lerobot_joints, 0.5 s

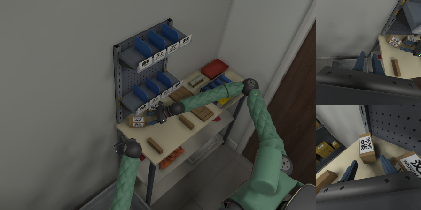R joints 104 37 -106 107 -114 27 39, 855 37 56, 54 65 -54, 77 -64 0, 66. L joints 86 69 -55 120 78 -80 -145, 731 368 248, 68 -18 -71, -26 -97 0, 22. Torso joints 459. Base. Camera 10 919 1656, 43 -48 -76, -68 -73 8
{"right_j1.pos": 104.1, "right_j2.pos": 36.9, "right_j3.pos": -106.1, "right_j4.pos": 106.7, "right_j5.pos": -114.2, "right_j6.pos": 27.3, "right_j7.pos": 39.3, "right_grip.pos": 60, "left_j1.pos": 85.6, "left_j2.pos": 69.3, "left_j3.pos": -55.0, "left_j4.pos": 120.0, "left_j5.pos": 78.0, "left_j6.pos": -80.1, "left_j7.pos": -145.5, "left_grip.pos": 20, "t1.pos": 459.4, "forward.pos": 0.0, "left.pos": 0.0, "turn_left.pos": 0.0}

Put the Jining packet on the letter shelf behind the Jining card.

{"right_j1.pos": 102.3, "right_j2.pos": 30.6, "right_j3.pos": -106.1, "right_j4.pos": 99.5, "right_j5.pos": -113.8, "right_j6.pos": 26.1, "right_j7.pos": 38.8, "right_grip.pos": 60, "left_j1.pos": 85.6, "left_j2.pos": 69.3, "left_j3.pos": -55.0, "left_j4.pos": 120.1, "left_j5.pos": 77.9, "left_j6.pos": -80.1, "left_j7.pos": -145.4, "left_grip.pos": 20, "t1.pos": 460.6, "forward.pos": 0.0, "left.pos": -0.1, "turn_left.pos": -0.1}
